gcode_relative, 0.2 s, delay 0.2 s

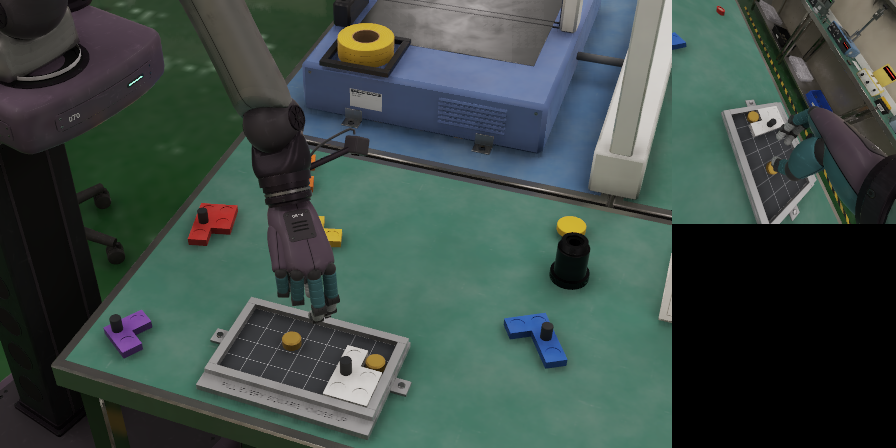R 563 -21 93, -1 0 -100, 80 -59 -1, 26, tips 15 26 124, 24 67 125, 6 67 125, -10 40 66, -21 39 60. Base. Camera 1142 -744 980, -46 62 -63, 81 59 -2

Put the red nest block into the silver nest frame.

G91 G1 X-43.4 Y16.3 Z0.3 A0.1 B-0.2 C-7.6 S26.0
